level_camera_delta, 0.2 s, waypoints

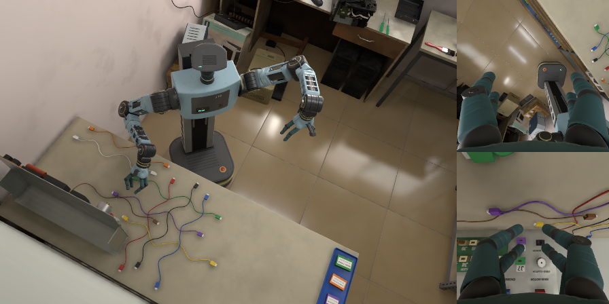R -342 1638 617, -32 71 -63, 90 0 -45, 28, tips 19 -22 131, 19 22 131, -19 22 131, -19 -22 131. L 419 1269 770, 0 100 0, -95 0 -32, 112, tips 19 66 131, 19 -66 131, -19 -66 131, -19 66 131. Base. Camera 1730, 8 89 46, 100 -8 0

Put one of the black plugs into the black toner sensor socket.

R499501494500500500501i500500500m500499500r500501500 L500500500 B500500501
